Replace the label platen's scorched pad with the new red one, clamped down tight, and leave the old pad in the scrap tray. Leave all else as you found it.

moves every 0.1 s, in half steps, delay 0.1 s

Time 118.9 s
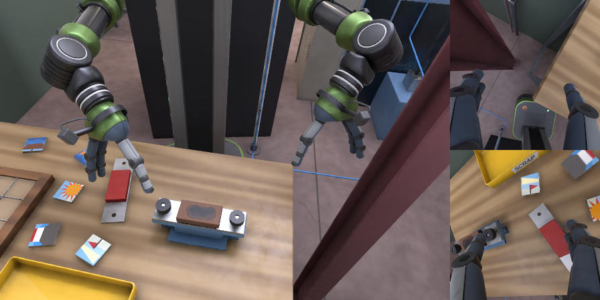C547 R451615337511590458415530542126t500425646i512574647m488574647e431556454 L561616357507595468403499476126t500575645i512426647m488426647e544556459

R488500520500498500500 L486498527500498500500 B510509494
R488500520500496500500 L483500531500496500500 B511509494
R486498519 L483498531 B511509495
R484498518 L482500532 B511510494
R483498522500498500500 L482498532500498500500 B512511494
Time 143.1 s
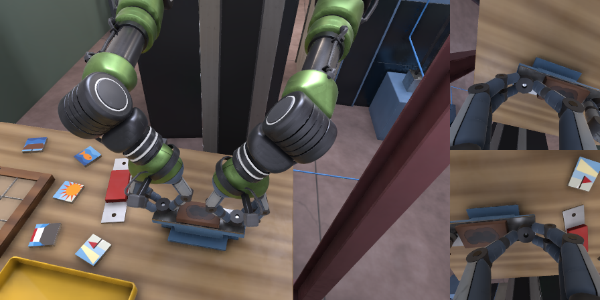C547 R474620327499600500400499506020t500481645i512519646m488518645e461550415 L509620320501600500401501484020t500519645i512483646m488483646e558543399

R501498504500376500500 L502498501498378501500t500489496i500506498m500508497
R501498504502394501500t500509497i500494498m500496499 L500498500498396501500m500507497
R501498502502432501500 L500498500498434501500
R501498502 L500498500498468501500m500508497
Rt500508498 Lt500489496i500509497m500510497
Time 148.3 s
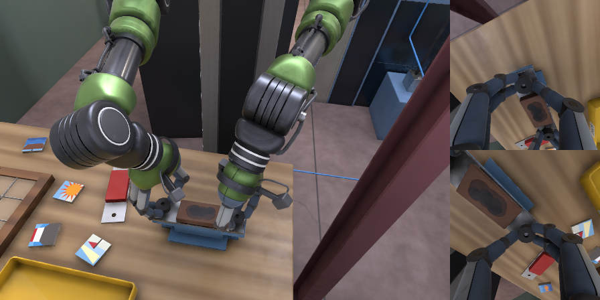C547 R474620327500600500424500435020t500481645i512519646m488519646e462547401 L509620320500600500439500421022t500519645i512481646m488480646e560546409

R501496502500574500500t500497500i500503500m500503500 L501498502500574500500t500502500i500498500m500498500
R502496501500604500500 L501496502500604500500m500498500
R502494501498622499500m500501500 L501494504500622500500
R502496501498632499500 L499494502499632502500
R500498500498634499500t500499500 L499494502501636502500
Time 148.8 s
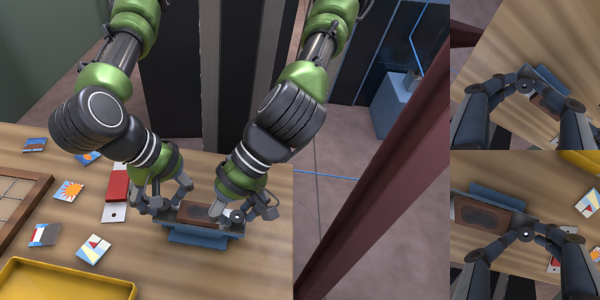C547 R474619327500600501401500483027t500478645i512522646m488522646e461549409 L509620320501600500407501462027t500522645i512479646m488478646e559545404

R500500500498636499500 L499496502501636502500
R500502500498636499500t500499500i500501500 L501498502502636501500t500500499
R502500501498632499500t500499500m500501500 L501500502502632501500
R502500501498624499500t500499500 L501500502502624501500t500501500i500499500
R502498499498608499500 L501500504502610501500
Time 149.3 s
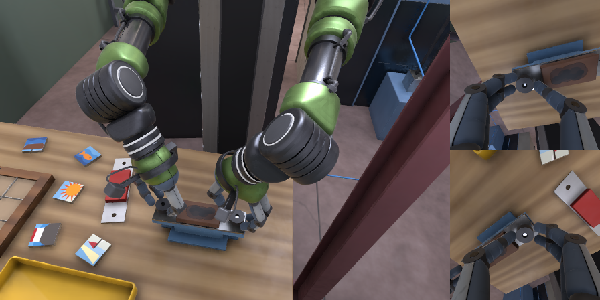C547 R473620327500600501431499573029t500477645i512523646m488522646e462550425 L509620320501600499417501556028t500522644i512479646m488477646e554537387

R502498499496574499500 L501498504502574501500t500501501
Li500499500
L503498503500512500500
Lm500499500
Li500499500
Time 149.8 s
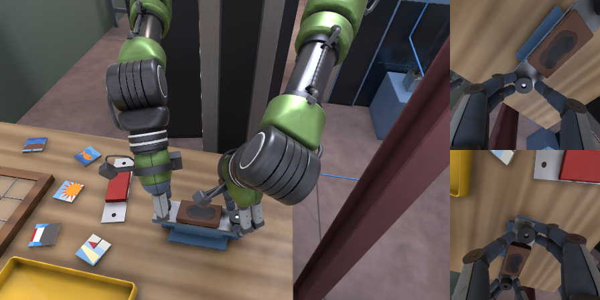C547 R473620326501600499475501597030t500476645i512523646m488523646e462550429 L509620321500600500455500589030t500524645i512478646m488477646e548529378

R501498502 L501498502t500499500m500501500
Rt500504500i500495500m500495500 Lt500495500i500504500m500505500
R501498502502498501500 L499498502500498500500
R501498502502496501500 L501498502500496500500t500495500m500505500
R501498502500494500500t500499500i500499500m500501500 L501498502500494500500t500499500i500501500m500501500
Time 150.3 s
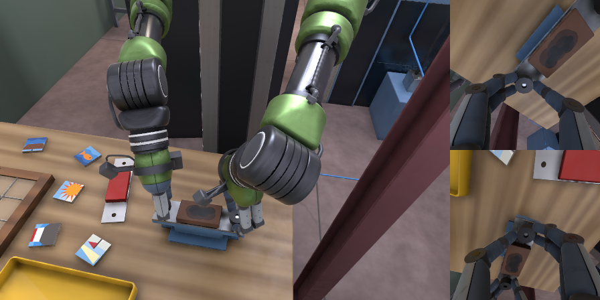C547 R474620326500600500474500597024t500479645i512520647m488520646e462550429 L509620321500600500455500589024t500520646i512480646m488480647e548529378

R501500502500490500500t500504499i500496499m500497499 L501498502500488500500t500495498i500503499m500503499
R501500502500484500500t500509497i500493498m500494498 L501498502500482500500t500490496i500506498m500506498
R501500502500460500500t500512496i500490497m500491497 L502498501500460500500t500487495i500509497m500509497
R501498504500428500500 L500498500498428499500
R501498504500398500500t500511496i500489496m500492497 L500498500498398499500i500509497m500509497
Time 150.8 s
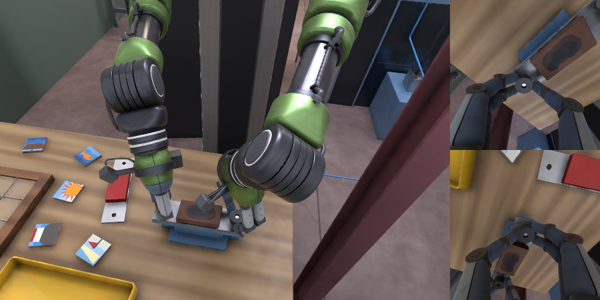C547 R474620326500600500460500592020t500480645i512519646m488517646e462550428 L509620321501600500442500581021t500519645i512481646m488482646e550530379

R501498504500378500500m500493498 L500498500498380501500i500508498
R503498503498370499500t500512496i500491497 L502498501499372502500
R503498503499368498500 L502498499499368502500
R501498504501368498500 L502498499498366501500
R501498504501368498500 L502498499498366501500
